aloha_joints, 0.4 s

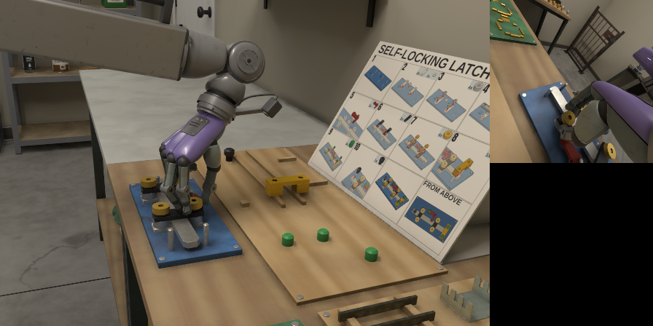R joints -65 78 263 -16 -112 153, 379 548 46, 0 0 -100, 1 -100 0, 30, tips 15 25 122, 24 69 123, 6 70 123, -8 30 70, -17 31 63. Torso joints 705. Base. Camera 919 89 376, -64 68 -35, 72 69 3
[-1.126, 1.367, 0.263, -0.285, -1.948, 2.663, 0.32, 0.015, 0.025, 0.122, 0.024, 0.069, 0.123, 0.006, 0.070, 0.123, -0.008, 0.030, 0.070, -0.017, 0.031, 0.063, 0.705, 0.000, 0.000, 0.000]

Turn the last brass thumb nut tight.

[-1.200, 1.346, 0.193, -0.587, -1.615, 2.018, 0.32, 0.015, 0.025, 0.122, 0.023, 0.070, 0.123, 0.006, 0.069, 0.123, -0.009, 0.031, 0.077, -0.018, 0.032, 0.070, 0.705, 0.000, 0.000, 0.000]
